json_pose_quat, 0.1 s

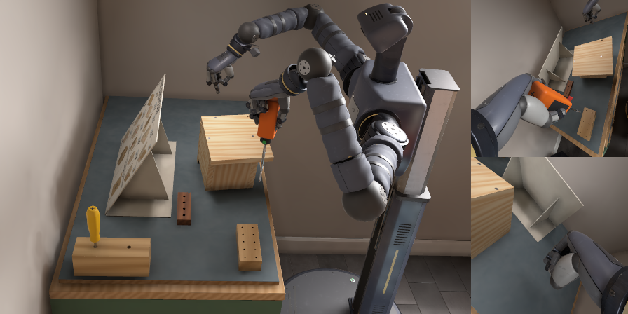R 539 -239 208, 0 0 -100, 90 43 0, 0, tips 21 44 80, 17 48 124, 7 43 74, -10 40 66, -22 39 59. L 394 329 423, 3 -2 -100, -80 60 -4, 33, tips 31 -21 124, 22 -73 126, 5 -66 124, -10 -43 56, -22 -42 51. Base. Camera 465 1508 1093, 0 -83 -55, -100 -5 8
{"right": {"position": [0.539, -0.239, 0.208], "rotation": [0.000, -0.536, -0.844, 0.002], "gripper": 0.000, "thumb": [0.021, 0.044, 0.080], "index": [0.017, 0.048, 0.124], "middle": [0.007, 0.043, 0.074], "ring": [-0.010, 0.040, 0.066], "little": [-0.022, 0.039, 0.059]}, "left": {"position": [0.394, 0.329, 0.423], "rotation": [0.011, -0.447, 0.894, -0.016], "gripper": 0.033, "thumb": [0.031, -0.021, 0.124], "index": [0.022, -0.073, 0.126], "middle": [0.005, -0.066, 0.124], "ring": [-0.010, -0.043, 0.056], "little": [-0.022, -0.042, 0.051]}, "base": [0.000, 0.000, 0.000]}

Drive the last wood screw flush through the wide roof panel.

{"right": {"position": [0.539, -0.240, 0.208], "rotation": [0.000, -0.536, -0.844, 0.001], "thumb": [0.021, 0.045, 0.080], "index": [0.017, 0.047, 0.125]}, "left": {"position": [0.397, 0.275, 0.432], "rotation": [0.008, -0.447, 0.894, -0.025], "gripper": 0.018, "thumb": [0.027, -0.054, 0.112], "index": [0.022, -0.054, 0.121], "middle": [0.005, -0.054, 0.119], "ring": [-0.011, -0.042, 0.056]}}
